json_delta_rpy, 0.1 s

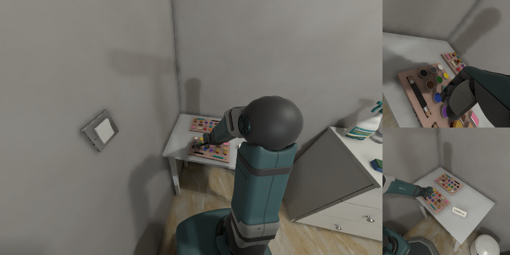R 511 -10 47, 0 0 -100, 100 -5 0, 0, tips 21 45 81, 17 50 125, 7 43 75. Base. Camera 22 160 687, 72 -11 -68, -15 -99 0

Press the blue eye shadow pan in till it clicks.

{"arm": {"position": {"x": -0.7, "y": 0.2, "z": -2.4}}}
